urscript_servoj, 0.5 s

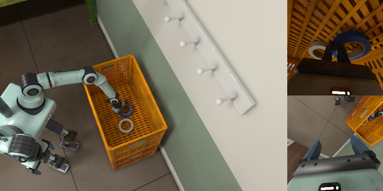R joints -78 8 -57 62 -16 111 14, 287 -174 1210, 0 0 -100, 0 100 0, 94. L joints 42 77 10 65 -24 10 -41, 375 391 434, 26 -8 -96, 29 96 0, 20. Torso joints 269. Camera 664 -239 2237, -9 42 -90, 94 35 6
servoj([-1.3623, 0.1418, -0.9883, 1.0828, -0.2830, 1.9437, 0.2441]) # right
rq_move(0) # right
servoj([0.7266, 1.3526, 0.1702, 1.1422, -0.4138, 0.1775, -0.7191]) # left
rq_move(201) # left
set_torso([0.269])

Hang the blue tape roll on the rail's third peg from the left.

servoj([-1.0851, 0.0328, -0.5891, 1.2579, -0.3575, 1.9128, 0.3671]) # right
servoj([0.7813, 1.3790, 0.1244, 1.2373, -0.4917, 0.0942, -0.6717]) # left
rq_move(255) # left
set_torso([0.322])
